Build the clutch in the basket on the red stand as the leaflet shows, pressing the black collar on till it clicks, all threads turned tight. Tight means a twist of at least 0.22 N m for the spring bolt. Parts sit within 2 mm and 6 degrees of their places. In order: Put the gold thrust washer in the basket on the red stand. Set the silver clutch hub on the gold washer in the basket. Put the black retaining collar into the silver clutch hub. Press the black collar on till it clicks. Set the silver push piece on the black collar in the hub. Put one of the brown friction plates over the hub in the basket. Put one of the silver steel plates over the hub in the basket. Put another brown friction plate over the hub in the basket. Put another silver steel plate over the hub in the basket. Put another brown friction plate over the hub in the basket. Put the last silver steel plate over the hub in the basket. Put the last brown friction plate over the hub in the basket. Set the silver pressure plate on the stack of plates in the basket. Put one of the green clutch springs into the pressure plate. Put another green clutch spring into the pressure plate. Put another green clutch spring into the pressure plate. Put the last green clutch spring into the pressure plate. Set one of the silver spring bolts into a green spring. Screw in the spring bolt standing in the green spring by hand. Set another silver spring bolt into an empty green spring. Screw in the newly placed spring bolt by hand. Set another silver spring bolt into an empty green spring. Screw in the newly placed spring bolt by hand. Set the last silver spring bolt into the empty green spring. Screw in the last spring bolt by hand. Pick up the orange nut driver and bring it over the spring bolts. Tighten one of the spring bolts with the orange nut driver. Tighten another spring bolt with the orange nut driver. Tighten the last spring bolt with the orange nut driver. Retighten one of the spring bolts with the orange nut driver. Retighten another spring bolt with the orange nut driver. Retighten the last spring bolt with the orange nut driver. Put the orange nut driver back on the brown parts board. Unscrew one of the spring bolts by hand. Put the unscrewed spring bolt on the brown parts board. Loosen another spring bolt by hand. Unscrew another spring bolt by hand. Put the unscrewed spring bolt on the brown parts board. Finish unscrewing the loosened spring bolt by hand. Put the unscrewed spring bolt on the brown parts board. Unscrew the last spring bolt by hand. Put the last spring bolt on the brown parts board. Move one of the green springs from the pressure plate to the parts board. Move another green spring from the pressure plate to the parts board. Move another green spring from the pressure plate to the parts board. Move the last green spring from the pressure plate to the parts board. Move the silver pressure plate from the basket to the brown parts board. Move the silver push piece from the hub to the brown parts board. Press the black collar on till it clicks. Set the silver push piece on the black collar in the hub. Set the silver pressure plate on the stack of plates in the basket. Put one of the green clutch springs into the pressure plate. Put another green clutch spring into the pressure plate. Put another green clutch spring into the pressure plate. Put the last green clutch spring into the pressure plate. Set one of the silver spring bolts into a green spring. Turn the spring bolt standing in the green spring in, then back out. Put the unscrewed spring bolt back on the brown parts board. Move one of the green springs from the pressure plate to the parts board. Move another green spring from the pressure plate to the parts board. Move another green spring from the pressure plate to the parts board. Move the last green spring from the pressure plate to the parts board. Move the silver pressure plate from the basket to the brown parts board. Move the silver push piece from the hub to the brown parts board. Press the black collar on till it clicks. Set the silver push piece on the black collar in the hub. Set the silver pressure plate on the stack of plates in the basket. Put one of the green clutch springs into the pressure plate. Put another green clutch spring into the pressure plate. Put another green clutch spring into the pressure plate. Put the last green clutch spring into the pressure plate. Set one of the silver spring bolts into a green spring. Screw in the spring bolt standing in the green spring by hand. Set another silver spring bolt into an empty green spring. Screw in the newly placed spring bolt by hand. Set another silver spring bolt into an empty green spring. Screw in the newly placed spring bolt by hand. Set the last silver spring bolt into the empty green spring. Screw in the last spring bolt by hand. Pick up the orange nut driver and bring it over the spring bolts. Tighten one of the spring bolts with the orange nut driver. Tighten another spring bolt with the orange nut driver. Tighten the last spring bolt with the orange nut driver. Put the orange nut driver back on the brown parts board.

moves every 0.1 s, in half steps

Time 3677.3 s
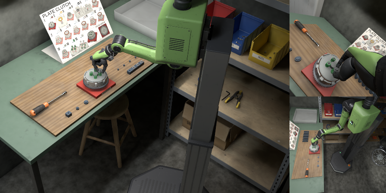C543 R457831657500600500409500542006t515532624i516561625m507544575r490541568e551790635

Rt498506499
Rt497506498i503495498
Rt496507498i505494498
Rt495507499
Rt496508499i505492498
Rt497508499
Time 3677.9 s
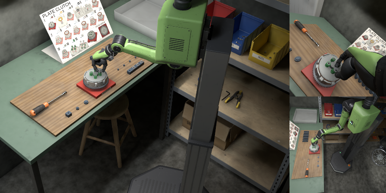C543 R457831657500600500409500543002t508535624i522560624m507544575r490541568e551790635

Rt498508499i502492499
Rt497502500i502498500
Rt497499500i504500500
Rt496497500i505502499
Rt498496500i502503500
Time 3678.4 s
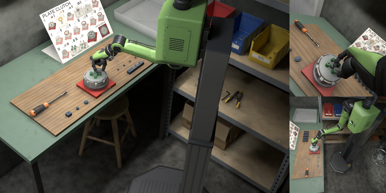C543 R457830657500600500409500542000t502536624i528558624m507544575r490541568e551790635

Rt504493500i496506500
Rt511492500i489507500
Rt514494500i487506500
Rt511498500i491501500
Rt505503500i496496500
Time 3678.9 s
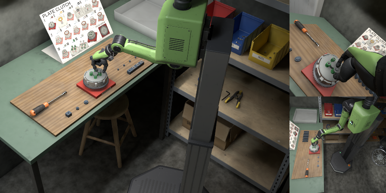C543 R457831657500600500409500542012t515528624i516567624m507544575r490541568e551790635

Rt502507499i500492499
Rt501508499i501492499
Rt499506499i501494499
hold
Rt498505499
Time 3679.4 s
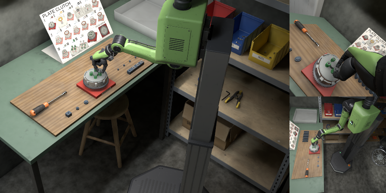C543 R457831657500600500409500542006t515532624i516561625m507544575r490541568e551790635

hold
Rt498505499i501495499
Rt498506499i502495499
hold
Ri502495498
